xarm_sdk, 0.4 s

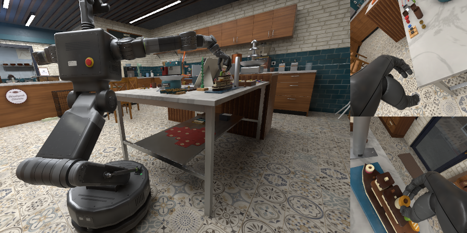R 409 -779 949, 2 0 -100, 0 -100 -1, 20, tips 15 27 124, 23 63 125, 6 61 125, -10 43 56, -22 41 51. L 460 229 953, 0 0 -100, -94 34 0, 48, tips 15 -15 125, 24 -78 126, 6 -78 126, -9 -40 66, -21 -39 59. Base. Camera -793 -624 934, 95 18 -27, 17 -98 -4
right.set_servo_cartesian([409.2, -779.4, 949.1, -179.7, -1.2, -0.2])
right.set_gripper_position(175)
right.move_thumb(15.0, 27.1, 124.4)
right.move_index(23.4, 62.5, 125.1)
right.move_middle(6.1, 61.2, 125.2)
right.move_ring(-10.4, 42.7, 56.3)
right.move_little(-21.8, 41.4, 51.3)
left.set_servo_cartesian([459.8, 229.3, 952.6, -179.8, 0.1, -109.9])
left.set_gripper_position(427)
left.move_thumb(14.8, -15.0, 124.5)
left.move_index(23.8, -78.3, 125.6)
left.move_middle(6.1, -78.2, 125.7)
left.move_ring(-9.4, -40.2, 66.1)
left.move_little(-21.4, -38.6, 59.1)
base.move(0.0, 0.0, 0.0)

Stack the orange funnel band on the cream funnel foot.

right.set_servo_cartesian([409.3, -779.5, 947.0, -179.7, -1.2, -0.2])
right.set_gripper_position(196)
right.move_thumb(15.1, 25.3, 124.4)
right.move_index(23.5, 63.9, 125.1)
right.move_middle(6.1, 62.7, 125.3)
right.move_ring(-10.6, 42.8, 56.2)
right.move_little(-21.1, 40.7, 51.6)
left.set_servo_cartesian([459.9, 229.5, 952.5, -179.8, 0.1, -110.0])
left.move_thumb(14.8, -14.7, 124.5)
left.move_ring(-9.5, -40.3, 65.5)
left.move_little(-21.3, -38.6, 59.2)
base.move(0.1, 0.1, 0.0)
